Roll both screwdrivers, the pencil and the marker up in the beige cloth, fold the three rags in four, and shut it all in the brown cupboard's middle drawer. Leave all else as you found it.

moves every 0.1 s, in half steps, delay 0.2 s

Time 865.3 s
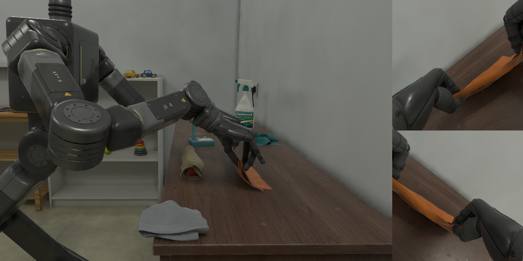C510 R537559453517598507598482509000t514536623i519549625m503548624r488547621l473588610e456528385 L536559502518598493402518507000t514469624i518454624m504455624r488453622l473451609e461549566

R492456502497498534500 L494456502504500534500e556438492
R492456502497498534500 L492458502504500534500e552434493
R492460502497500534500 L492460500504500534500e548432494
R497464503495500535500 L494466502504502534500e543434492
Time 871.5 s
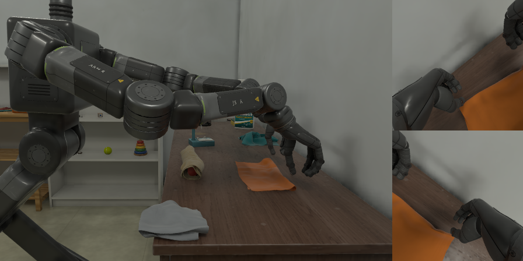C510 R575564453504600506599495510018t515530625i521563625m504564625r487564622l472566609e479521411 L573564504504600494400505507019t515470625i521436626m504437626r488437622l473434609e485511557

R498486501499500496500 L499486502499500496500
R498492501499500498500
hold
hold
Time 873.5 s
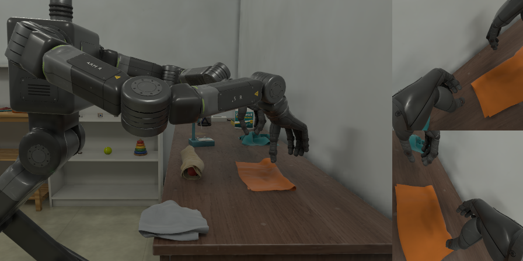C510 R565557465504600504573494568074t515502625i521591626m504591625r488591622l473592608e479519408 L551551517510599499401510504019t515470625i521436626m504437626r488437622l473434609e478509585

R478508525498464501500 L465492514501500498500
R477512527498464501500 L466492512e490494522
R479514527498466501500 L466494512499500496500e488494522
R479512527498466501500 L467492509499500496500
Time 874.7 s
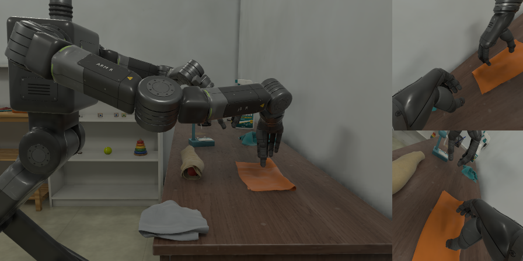C510 R554566480501600502512498599074t515502625i521591626m504591625r488591622l473592608e484519423 L533547523517599499402517504019t515470625i521436626m504437626r488437622l473434609e470509599

R495534504500488500500
R496522501500492500500
R498510499
R498502499
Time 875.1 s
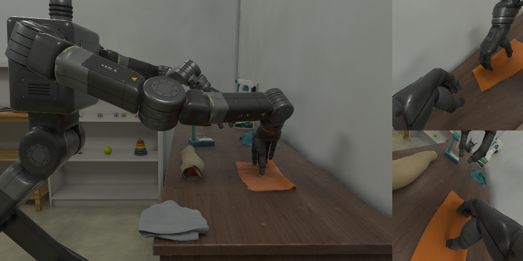C510 R553572481500600502501498600074t515502625i521591626m504591625r488591622l473592608e485520429 L531547524517599499401517504019t515470625i521436626m504437626r488437622l473434609e470509599

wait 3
L498498499
R498498499 L497498497
hold
hold
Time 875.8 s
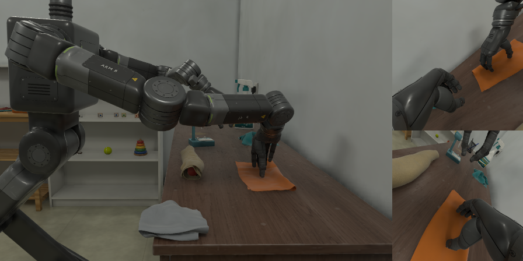C510 R553573481500600501500499600074t515502625i521591626m504591625r488591622l473592608e485520429 L531547524517599499401517504019t515470625i521436626m504437626r488437622l473434609e470509599

R498498499
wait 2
R498500499
R498506499
R498512499
R498512499501500502500
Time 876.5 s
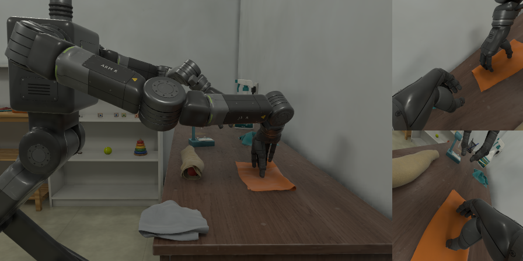C510 R553574481500600501501499600074t515502625i521591626m504591625r488591622l473592608e485520429 L531547524517599499401517504019t515470625i521436626m504437626r488437622l473434609e470509599

R498512499
R498512499t500503500i500499500m500499500r500496500l500497501
R497510497t500509500i500496500m500497500r500495500l500496501
Rt501515500i499493500m500496500
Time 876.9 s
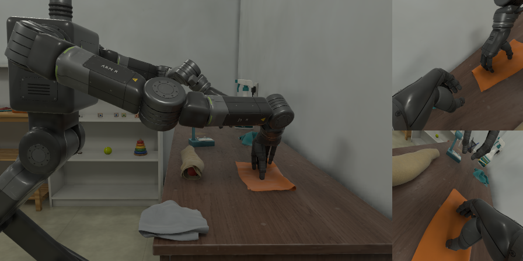C510 R553575481500600501500499600075t515501624i521591626m504591625r488591622l473591609e485520431 L531547524517599499401517504019t515470625i521436626m504437626r488437622l473434609e470509599

R497508497t501513500r500497500l500499500
Rt500510500m500496500r500496500l499499499
Rt500506500i500498500m500496500r500494500l499498499
Rm500496500
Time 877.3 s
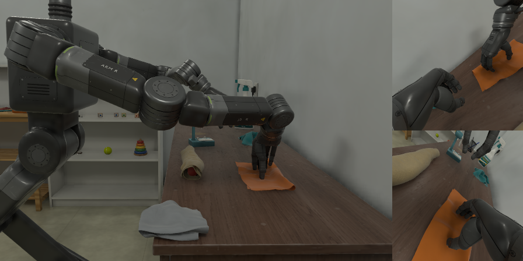C510 R553575481500600501501499600064t515507624i520585626m504588625r488586622l474584611e485520431 L531547523517599499401517504019t515470625i521436626m504437626r488437622l473434609e470509599

R495506497t500503500r499496500l499499498
Rl500499499
Rm500498500r500498500
hold
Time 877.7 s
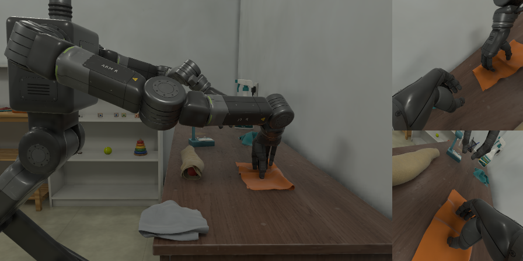C510 R553575481500600501500499600061t515508624i521584626m504585625r487580622l472582609e485520431 L531547524517599499401517504019t515470625i521436626m504437626r488437622l473434609e470509599

Rt500502500l500499500
Rr500499500
hold
Rt501504500i500499500
R498508499t501508500i500496500m500497500
Rt501512500i500494500m500496500
Rt501513500m500496500r500499500l500499500
Rt501512499i500495499m500496499r500497500l500497500
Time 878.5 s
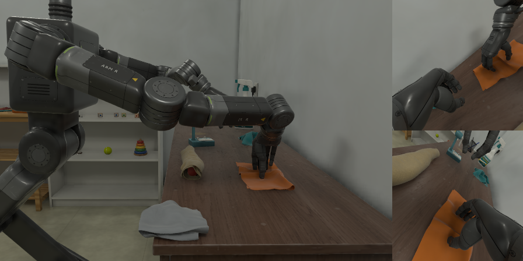C510 R553575481500600501500499600053t515512624i521580626m504581625r488578622l473580609e485520431 L531547524517599499401517504019t515470625i521436626m504437626r488437622l473434609e470509599

Rt501511499i500494499m500495499r500496500l500496500
Rt501510499i500494499m500495500r500495500l500495500
R496506499i500495500m500496500r500496500l500496500
Rt500507499i500496500m500496500r500496500l500496500
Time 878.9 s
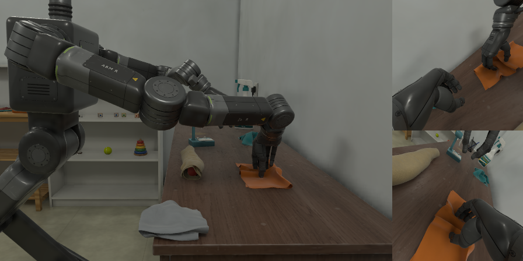C510 R554575481500600501501499600038t515522623i520574625m504576625r488574622l472575609e485520431 L531547524517599499401517504019t515470625i521436626m504437626r488437622l473434609e470509599

Rt500506499i500496500m500496500r500496500l500496500
R495508497t500506500i500496500m500496500r500496500
Ri500496500m500496500r500497500l500497500
Rt501504500i500496500r500497500l500497500
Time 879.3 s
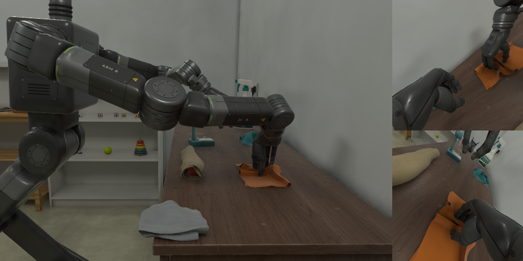C510 R553575481500600502500498600029t515527623i520570625m504572624r488569622l472571609e485520431 L531547524517599499401517504019t515470625i521436626m504437626r488437622l473434609e470509599

Rt501505499i500496499m500496500r500496500l500496500
Rt501505499i500496499
Rm500497500r500497500l500497500
Rt500503500i500497500
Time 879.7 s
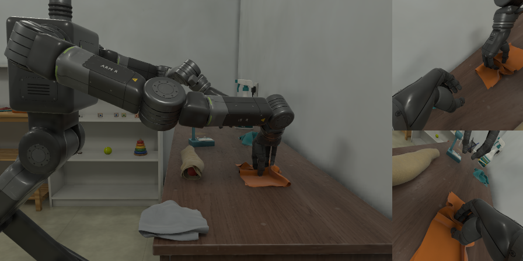C510 R553575481500600502500498600020t516532622i520566624m504567624r488565622l472567609e485520431 L531547524517599499401517504019t515470625i521436626m504437626r488437622l473434609e470509599

R497508497t500503500m500498500r500498500l500498500
Rt500503500i500498500m500498500
Rt500504500i500497500m500497500r500498500l500498500
Rt500504499
Ri500497500m500498500r500498500l500498500
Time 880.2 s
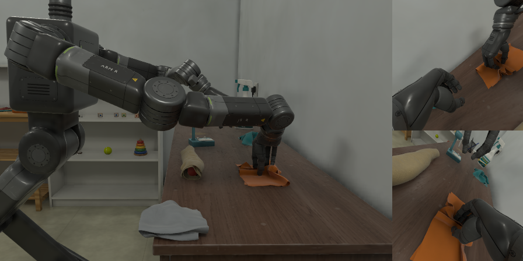C510 R553575481500600502500498600015t516534623i520564624m504565624r488562622l472564609e485520431 L531547524517599499401517504019t515470625i521436626m504437626r488437622l473434609e470509599

Rt500504499i500497499m500498500r500497500l500498500
Rm500498500
Ri500497500
Rm500499500l501499500
Rm500499500
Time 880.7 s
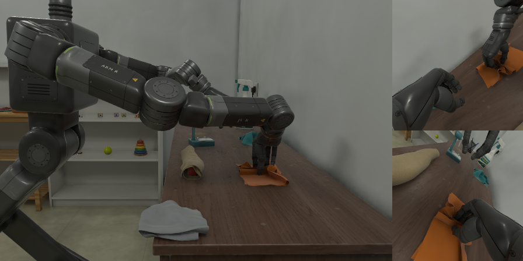C510 R553575481500600502500498600010t516537622i520561624m504562624r488559622l472562609e485520431 L531547524517599499401517504019t515470625i521436626m504437626r488437622l473434609e470509599

Rt500503499i500498499r500499500l500498500
Rm500499500
Ri500498500
Rt500503500
R497510497
R496510495i500498500m500499501r500499499
Rt500504499i500497499m500498500r500498499l500499500
hold
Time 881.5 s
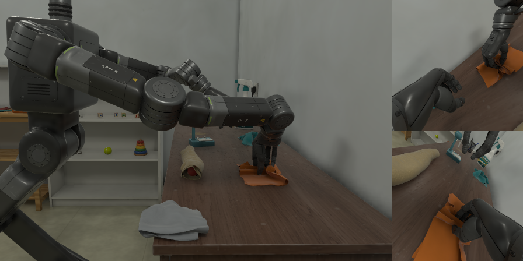C510 R553575481500600502500498600006t516538622i520559624m504560624r488558621l472559609e485520431 L531547524517599499401517504019t515470625i521436626m504437626r488437622l473434609e470509599

Rm500498500r500498500
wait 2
Rt500500501i500501501m500503501r500503501l500502501
Rt499485503i501514503m500516503r500512502l499512502
Rt499468502i501529502m500524502r500531501l500526501
Rt499463502i500529502m500527502r500533499l499529498
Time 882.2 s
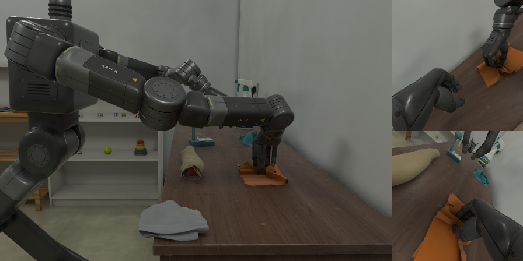C510 R553575481500600502501498600015t515534623i521564625m504565625r488564623l471566611e485520431 L531547524517599499401517504019t515470625i521436626m504437626r488437622l473434609e470509599

Rt500465499i500529498m500522499r500524498l501518497
Rt501471497i500517497m500521497l501512496
R496514493t501479496i500506499m500517497
Rt501487497i500498500l501503499
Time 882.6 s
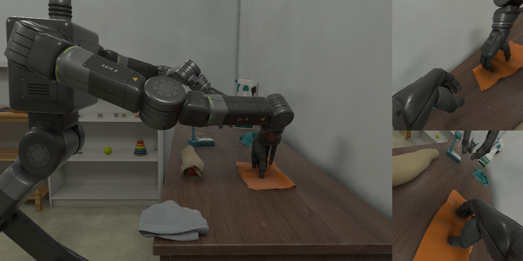C510 R554575481500600501500499600078t514500624i521596625m504591625r487593622l472590609e485520431 L531547524517599499401517504019t515470625i521436626m504437626r488437622l473434609e470509599

Ri500496501l501501500
Rt501507502i500494501m500497501r500496500l501497501
Rt501521503i500491501m500491502r500495500
Rt501533502i500485501m500487502l500497501
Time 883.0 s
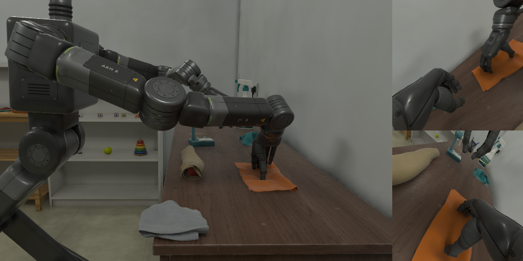C510 R553576481500600502500498600092t515491622i521595625m504601623r487593622l473593608e485520431 L531547524517599499401517504019t515470625i521436626m504437626r488437622l473434609e470509599

R495508497t502539500i500483501m500488501
Rt501528499i500489500m500491500r500497500l499500500
R496510499t501515498i500493499m500492500r500492500l499495500
R496508499t501507498i500492498m500488499r500487500l499490500
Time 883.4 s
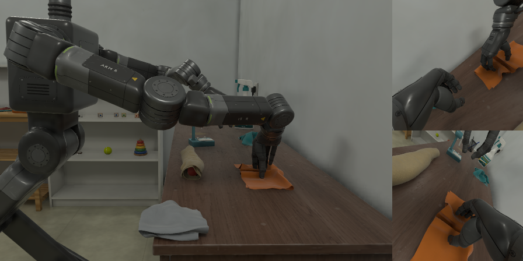C510 R553575481500600501501499600042t515524624i521578626m504586625r487587622l473587610e485520431 L531547523517599499401517504019t515470625i521436626m504437626r488437622l473434609e470509599

Rt500501499i500494499r500486500l499489499
Rt500498500i500497500m500493500r500490500l500491498
Rt500497501m500497501r500493500l500495499
Rt500496501l500497500
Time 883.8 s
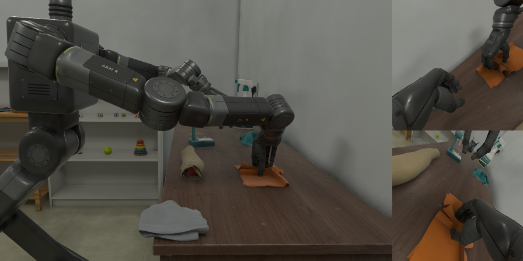C510 R553575481500600502500498600032t515526623i521571625m504576625r487572622l473574609e485520431 L531547524517599499401517504019t515470625i521436626m504437626r488437622l473434609e470509599

Rm500498500r500497500l500497500
Rr500498500
R496508495r500498500
Rt500496501l500499500
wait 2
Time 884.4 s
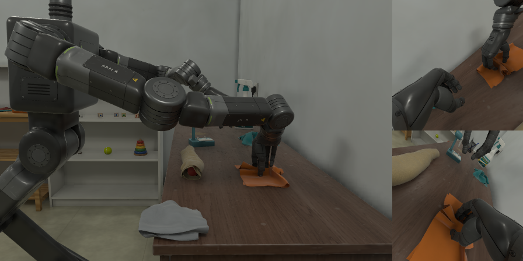C510 R553575481500600502500498600032t515526623i521571625m504574625r488568622l472570609e485520431 L531547524517599499401517504019t515470625i521436626m504437626r488437622l473434609e470509599

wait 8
Rt500493502i500502501m500501501r500502500l500502500
Rt500485502i500511501m500509501r500512501l500509501
Rt500477502i500519501m500517501r500519501l499522499
Rt500475501i500520500m500518500r500523500l499523497
Rt500477499i500513499m500514499r500517499l501515496
Rt500482498m500506499r500509499l501506498
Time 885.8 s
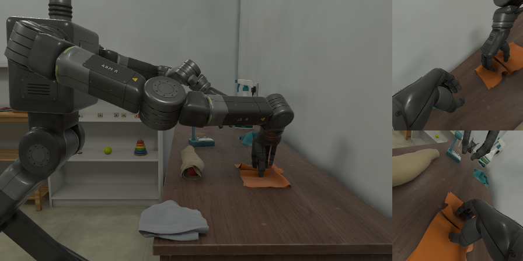C510 R553575481500600501500499600069t515507625i521591626m504592626r487589623l471593608e485520431 L531547524517599499401517504019t515470625i521436626m504437626r488437622l473434609e470509599

Rt501487498m500501500
Rt501492498
R496506495t501496499
R497504497t500506501i500497500m500498500r500496500l500497501
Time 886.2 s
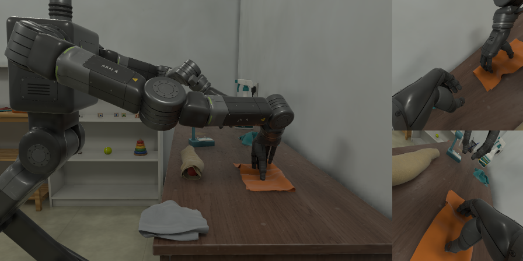C510 R553575481500600502500498600087t515492623i521594625m504595625r487595622l472596607e485520431 L531547524517599499401517504019t515470625i521436626m504437626r488437622l473434609e470509599

R497502497t500515503i500494501m500496501r500494500l500494502
Rt500519503i500492501m500495501r500494500
Rt500515501m500496500
R495502497t500508501i500499500
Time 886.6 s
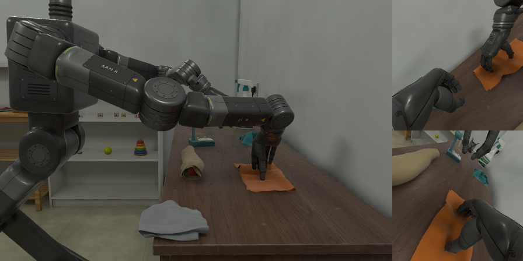C510 R553575481500600502500498600076t515500625i521589626m504592626r487589622l472591608e485520431 L531547523517599499401517504019t515470625i521436626m504437626r488437622l473434609e470509599

Rt501503500r500498500l500498501
Rt501501500i500500499m500499500r500497500l500497501
R498502499t501500499i500500499
Rt501499499r500498500
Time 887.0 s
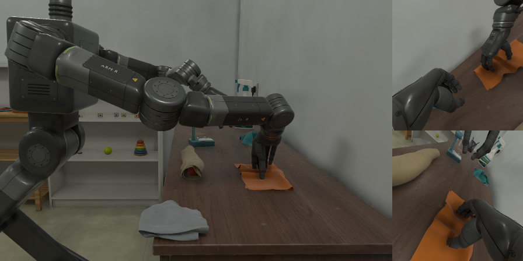C510 R553575481500600501500499600069t514505625i521587625m504590625r487586622l472587610e485520430 L531547524517599499401517504019t515470625i521436626m504437626r488437622l473434609e470509599

R498500499t501500500m500499500r500497500l500498500
Rt501501500i500499500m500498500r500497500l500497500
Rr500497500
hold
Rm500499500
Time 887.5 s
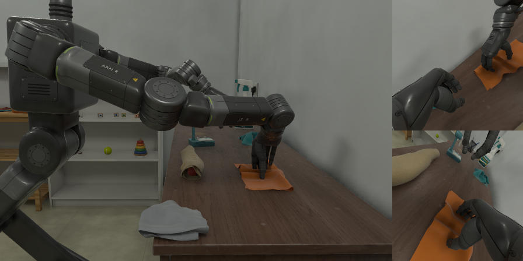C510 R553575481500600501500499600067t514504624i521586625m504588625r488582622l472583609e485520431 L531547524517599499401517504019t515470625i521436626m504437626r488437622l473434609e470509599

Ri500499500r500499500l500499499
Rm500499500
hold
Rm500499500
hold
Rt501497500i500504501m500503500r500505501l500505500
Rt501490500i500509501m500511500r500514500l500513498
Rt501486499i500516500m500516500r500521500l501516496
Rt500487499i500511500m500515500r500515499l500514494
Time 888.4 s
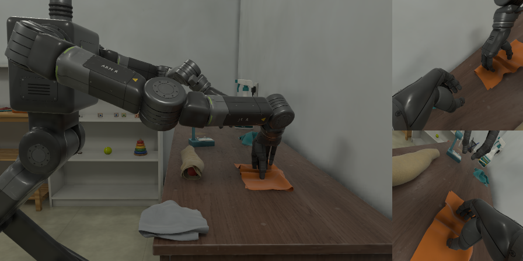C510 R553575481499600501500499600079t515499625i521593626m504594625r488591623l472593608e485520430 L531547524517599499401517504019t515470625i521436626m504437626r488437622l473434609e470509599

R498500499t500491498i500508498m500511499r500510499
Rt500494498i500503499m500507499
hold
Rm501500500
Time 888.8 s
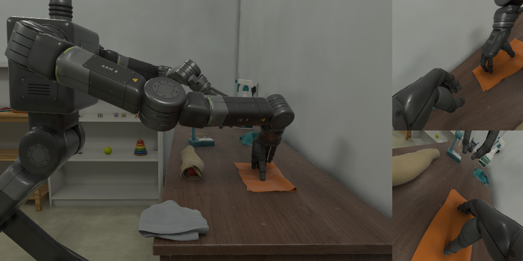C510 R553575481499600502501498600096t515489623i521603625m504607625r487604622l473600605e485521430 L531547524517599499401517504019t515470625i521436626m504437626r488437622l473434609e470509599

Rt500499500m500497501
Rt500502501
Rt500503502m500497501
Rm500497500
hold
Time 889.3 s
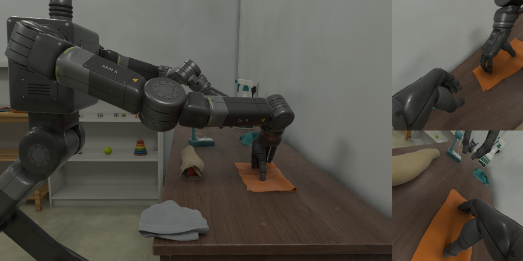C510 R553575481499600502501498600096t515487623i521604625m504606625r487604622l473600605e485521430 L531547524517599499401517504019t515470625i521436626m504437626r488437622l473434609e470509599

Rt500502501m500498500
Rt500502501
R498500499
hold
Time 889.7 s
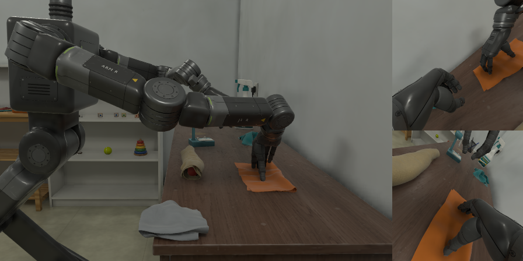C510 R553575481499600502501498600096t515489623i521604625m504604625r487604622l473600605e485520430 L531547524517599499401517504019t515470625i521436626m504437626r488437622l473434609e470509599

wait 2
Rt500502500
Rm500500501
hold
Rt500502501
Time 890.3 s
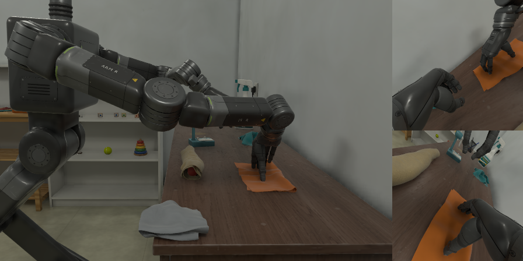C510 R553575480500600502501498600096t515490623i521604625m504604625r487604622l473600605e485520430 L531547524517599499401517504019t515470625i521436626m504437626r488437622l473434609e470509599

Rt500501501
hold
hold
hold
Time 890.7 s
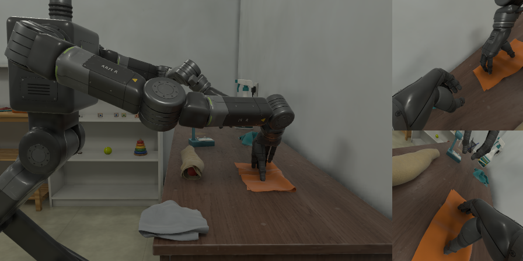C510 R553575480500600502501498600096t515491624i521604625m504604626r487604622l473600605e485521430 L531547524517599499401517504019t515470625i521436626m504437626r488437622l473434609e470509599

R498486499m500501499
R496478501498500499500t500499500
R498478501
hold
hold
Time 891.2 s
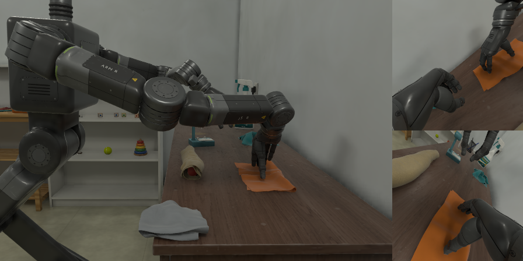C510 R553573481500600501501499600096t515490624i521604625m504605625r487604622l473600604e485520429 L531547524517599499401517504019t515470625i521436626m504437626r488437622l473434609e470509599

hold
R498498499t500504501i500495501m500496501r500497500l500496502
Rt500510501i500489501m500491501r500492500l500492504
R497498497t500513500i500487500m500488500r500488500l500489504
R497498497t500510500i500489500m500489500r500488500l500489502
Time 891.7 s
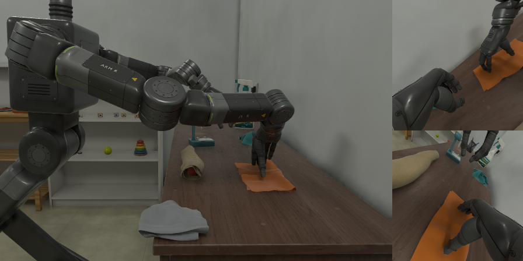C510 R553572480500600501501499600091t515493624i521598626m504601626r488601622l473596607e485520429 L531547524517599499401517504019t515470625i521436626m504437626r488437622l473434609e470509599

R497498497i500490500m500489500r500488500
R497498497502500499500t500504499i500490500m500488500r500488500l500494500
Rt500509500i500496500m500490500r500495500l500497500
R499498496t500510500i500496500m500495500r500495500
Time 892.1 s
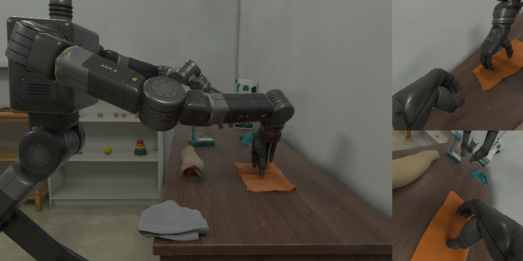C510 R553572480500600501500499600063t515505625i521582626m504584626r488583622l473583609e485520428 L531547524517599499401517504019t515470625i521436626m504437626r488437622l473434609e470509599

R499498496t500503500i500497500
Rt501514499i500489499m500495499
R497498497t500502500i500499500m500499500
R497498497t500511498i500496499m500497499
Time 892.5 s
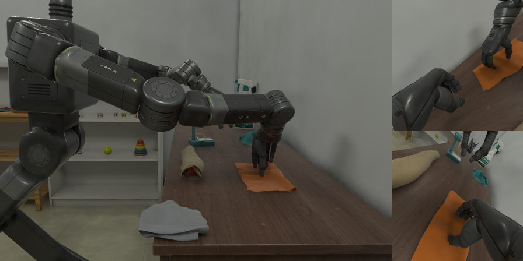C510 R553572479500600501500498600045t516517625i521575625m504578625r488580622l473582609e484520428 L531547524517599499401517504019t515470625i521436626m504437626r488437622l473434609e470509599

R497498497t499495500i500505500m500502500
R497498497
R497498497
R499498496
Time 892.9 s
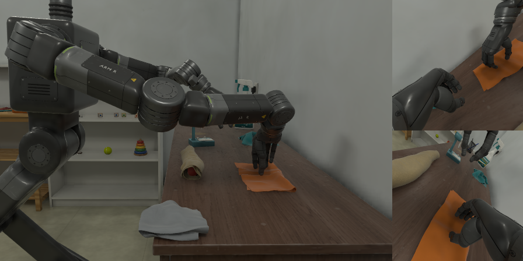C510 R553573479500600501501499600049t515515624i521579625m504579625r488580622l473582609e484520428 L531547524517599499401517504019t515470625i521436626m504437626r488437622l473434609e470509599

hold
hold
hold
hold
R498504499
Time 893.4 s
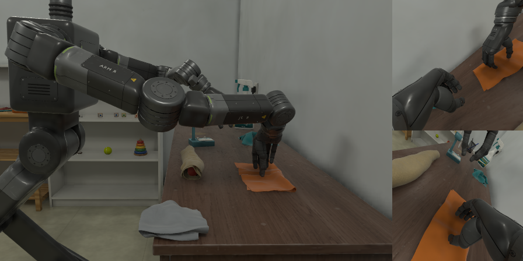C510 R553573479500600501501499600051t515514624i521580625m504580625r488580622l473582609e484520428 L531547524517599499401517504019t515470625i521436626m504437626r488437622l473434609e470509599

R498510499
R496514499
R498514501
R498512501
R498512499
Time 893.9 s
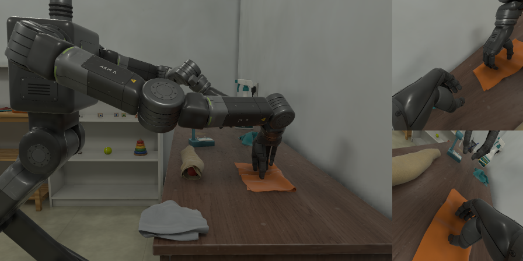C510 R553575479500600502500498600051t515513624i521580625m504580625r488580622l473582609e484521428 L531547524517599499401517504019t515470625i521436626m504437626r488437622l473434609e470509599

R497510497501500502500t500501500
R497508497
hold
R498506499t500501500
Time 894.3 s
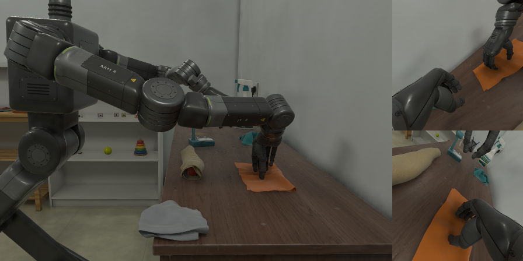C510 R553575479500600501501499600052t515513624i521580625m504580625r488580622l473582609e485521430 L531547524517599499401517504019t515470625i521436626m504437626r488437622l473434609e470509599

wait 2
Rt500503500i500497500m500498500r500497500l500496500
Rt500509500i500492500m500492500r500492500l500491500
Rt500505500i500495500m500495500r500495500l500495500
Rt500506500i500499500m500499500r500496500l500497500
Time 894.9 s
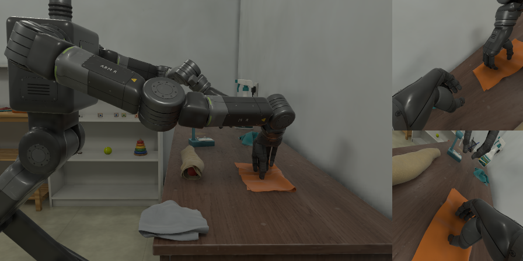C510 R553575479500600501501499600048t515514624i521577625m504578625r488577622l473578609e485521430 L531547524517599499401517504019t515470625i521436626m504437626r488437622l473434609e470509599

Rt501511499i500497500m500499500r500497500l500498500
Rt501513498i500496499
Ri500495499r500497500l500498500
Rt500509499i500495500m500497500r500497500l500497500
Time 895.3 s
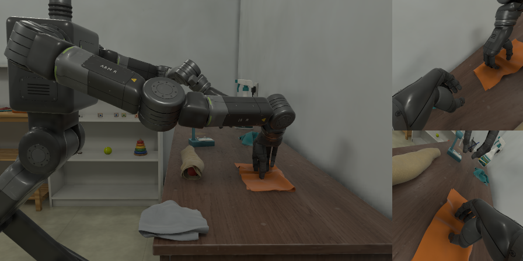C510 R553575478500600501501499600037t515522624i521573625m504574625r488572622l473574609e485520430 L531547523517599499401517504019t515470625i521436626m504437626r488437622l473434609e470509599

Ri500496500m500497500r500497500l500497500
Rt500505500i500496500m500497500r500497500l500497500
R495506497t500505499i500496499m500496499r500496500l500496500
Ri500496499
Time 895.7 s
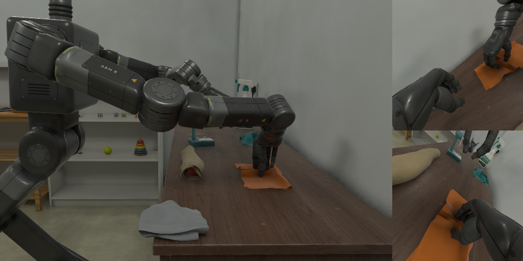C510 R553575479500600502500498600025t515530623i521568625m504571625r488568622l472570609e485521430 L531547524517599499401517504019t515470625i521436626m504437626r488437622l473434609e470509599

Rt500504499i500496499m500497500r500497500l500497500
R498506499i500497500
Ri500497500l500498500
Rt501502500m500499500r500499500
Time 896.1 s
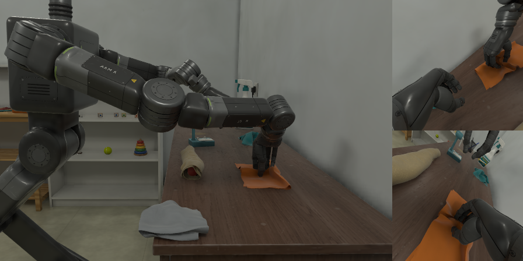C510 R553575479500600502501498600018t515533622i521566624m504568624r488565622l472567609e484521429 L531547524517599499401517504019t515470625i521436626m504437626r488437622l473434609e470509599

Rm500499500r500498500
R497508497t500499501l500499500
Rt500497502i500500501m500499501l500498500
Rm500500501r500499500
Rt500496502r500499500
